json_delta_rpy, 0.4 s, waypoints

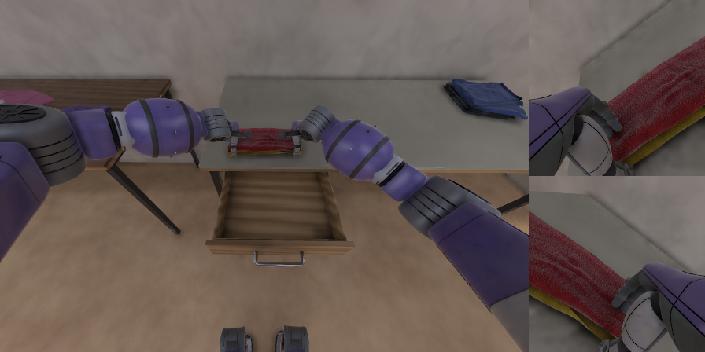R 671 -114 821, 11 0 -99, 99 0 11, 48, tips 15 15 124, 21 78 126, 4 78 125, -13 79 121. L 670 108 820, 12 0 -99, -99 0 -12, 48, tips 15 -15 124, 21 -78 125, 4 -78 125, -13 -78 121. Base. Head 0 52. Camera 174 0 1265, 62 0 -78, 0 -100 0

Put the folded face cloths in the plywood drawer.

{"right": {"position": {"x": 0.9, "y": -0.5, "z": -18.2}, "rotation": {"roll": 0.0, "pitch": -0.8, "yaw": -0.3}, "grip": 0.51, "thumb": {"thumb_x": 0.2, "thumb_y": 0.6, "thumb_z": 0.2}, "middle": {"middle_x": 0.2, "middle_y": 0.6, "middle_z": -0.1}, "ring": {"ring_x": -0.3, "ring_y": 0.1, "ring_z": 0.0}}, "left": {"position": {"x": 0.0, "y": -0.3, "z": -18.0}, "rotation": {"roll": 0.1, "pitch": -0.8, "yaw": 0.0}, "thumb": {"thumb_x": 0.1, "thumb_y": 0.6, "thumb_z": 0.0}, "index": {"index_x": 0.0, "index_y": -0.2, "index_z": 0.0}, "middle": {"middle_x": 0.0, "middle_y": -0.1, "middle_z": 0.0}, "ring": {"ring_x": 0.0, "ring_y": -0.2, "ring_z": 0.0}}, "base": {"forward": -0.2, "left": 0.0, "turn_left": 0.0}}
